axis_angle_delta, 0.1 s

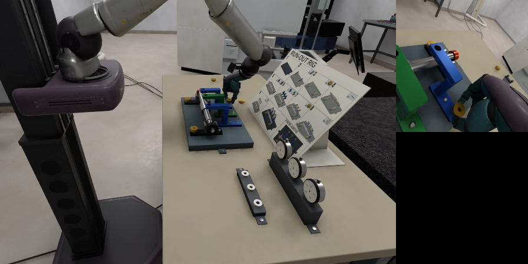R 579 91 926, 0 -1 -100, -34 94 -1, 11, tips 15 28 125, 16 65 125, 6 44 64, -10 41 58, -21 38 54. Base. Camera 241 -740 1331, 20 81 -55, 98 -22 4

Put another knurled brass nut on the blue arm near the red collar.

position: 0.0 0.1 -0.4; rotation: -0.22 0.96 -0.17 0.4; gripper: 0.0; thumb: 0.1 1.8 -0.5; index: 0.2 -1.7 -0.5; middle: 0.0 0.0 0.0; ring: 0.0 0.0 -0.1; little: 0.1 0.0 0.0
base: 0.0 0.0 0.0
